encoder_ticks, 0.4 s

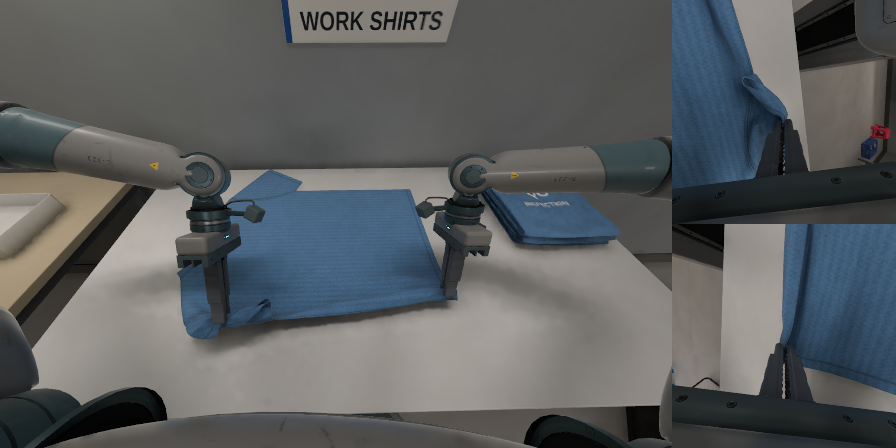R joints 100 48 -111 125 -65 86 -23, 369 -238 56, -47 -4 -88, 88 7 -48, 5. L joints 112 50 -122 136 -51 77 -16, 272 230 101, -62 -4 -78, -78 -6 62, 3. Torso joints 614. Base. Head 3 49. Camera 133 4 536, 66 3 -75, 5 -100 0
3186,2591,788,3468,1304,3021,1786,5,3318,2616,660,3591,1464,2920,1871,3,614,0,0,2048,2082,2602

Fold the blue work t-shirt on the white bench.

3170,2607,780,3510,1248,2987,1813,7,3239,2603,614,3619,1369,2847,1895,0,615,0,0,2048,2080,2602
